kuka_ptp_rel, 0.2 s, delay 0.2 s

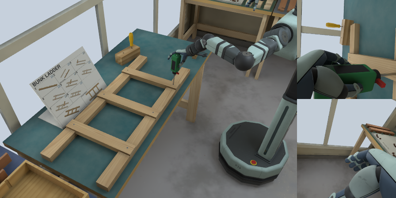R joints 137 89 50 92 52 -3 -51, 501 -482 237, 20 42 -89, 91 -42 0, 78, tips 12 -6 104, 18 84 105, 3 84 106, -10 85 103. L joints 142 91 40 108 50 24 -105, 482 494 205, 17 45 -88, -97 25 -6, 36, tips 16 -19 105, 19 -69 106, 2 -66 106, -12 -94 100. Torso joints 811. Base. Camera -271 1571 1102, 50 -55 -67, -74 -67 0

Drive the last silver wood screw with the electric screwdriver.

R: PTP_REL {A1 0.12, A2 0.35, A3 0.09, A4 0.03, A5 0.16, A6 -0.01, A7 -0.29}
L: PTP_REL {A1 -0.55, A2 -5.54, A3 -0.38, A4 3.07, A5 -0.32, A6 -0.83, A7 5.79}
L: GRIP(20.8)
SET_base({forward 0.3, left 0.2, turn_left -0.02})
